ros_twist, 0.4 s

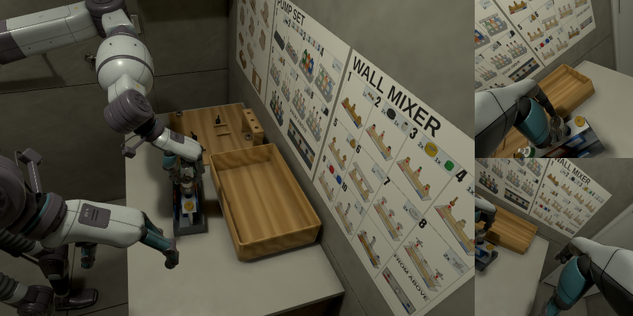R 613 -354 1210, 0 0 -100, 100 0 0, 119, tips 21 -14 152, 30 130 154, 6 130 154. L 703 -49 1081, -1 1 -100, -100 -4 1, 14, tips 22 -33 153, 23 -80 155, 8 -55 79. Camera 765 -637 1711, 10 72 -69, 99 -11 2

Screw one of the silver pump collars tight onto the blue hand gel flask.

right_twist: {linear: {x: 0.000, y: 0.000, z: 0.000}, angular: {x: 0.00, y: 0.00, z: 0.00}}
right_gripper: {position: 0.119}
right_thumb: {thumb_x: 0.000, thumb_y: 0.000, thumb_z: 0.000}
right_index: {index_x: 0.000, index_y: 0.000, index_z: 0.000}
right_middle: {middle_x: 0.000, middle_y: 0.000, middle_z: 0.000}
left_twist: {linear: {x: -0.001, y: 0.000, z: -0.018}, angular: {x: 0.00, y: 0.00, z: 0.00}}
left_gripper: {position: 0.000}
left_thumb: {thumb_x: 0.000, thumb_y: 0.000, thumb_z: 0.000}
left_index: {index_x: 0.000, index_y: 0.000, index_z: 0.000}
left_middle: {middle_x: 0.000, middle_y: 0.000, middle_z: 0.000}
